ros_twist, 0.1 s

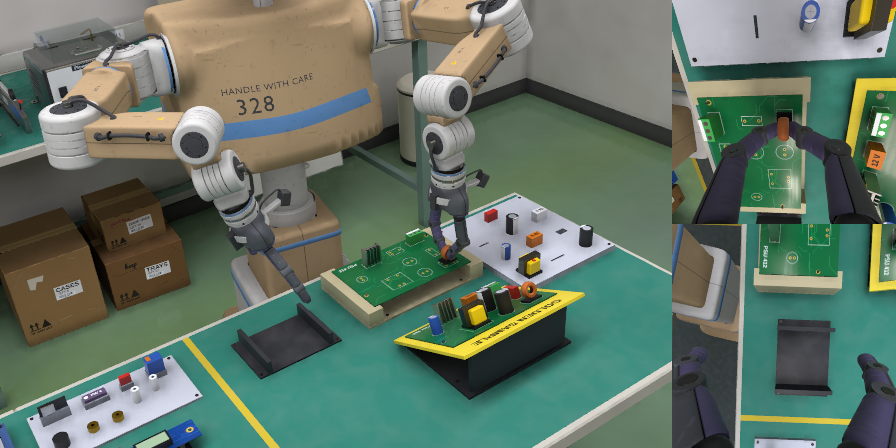R 393 -139 112, -8 33 -94, 98 19 -2, 126, tips 0 -91 135, 0 90 136. L 401 183 65, -6 1 -100, 98 19 -5, 2, tips 0 10 146, 0 -9 147. Base. Camera 1539 -429 898, -81 28 -51, 38 92 -8

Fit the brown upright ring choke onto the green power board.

right_twist: {linear: {x: 0.000, y: 0.000, z: 0.000}, angular: {x: 0.00, y: 0.00, z: 0.00}}
right_gripper: {position: 0.126}
right_thumb: {thumb_x: 0.000, thumb_y: 0.000, thumb_z: 0.000}
right_index: {index_x: 0.000, index_y: 0.000, index_z: 0.000}
left_twist: {linear: {x: -0.002, y: -0.004, z: -0.023}, angular: {x: 0.00, y: 0.00, z: 0.00}}
left_gripper: {position: 0.000}
left_thumb: {thumb_x: 0.000, thumb_y: 0.000, thumb_z: 0.000}
left_index: {index_x: 0.000, index_y: 0.000, index_z: 0.000}
cmd_vel: {linear: {x: 0.000, y: 0.000}, angular: {z: 0.00}}
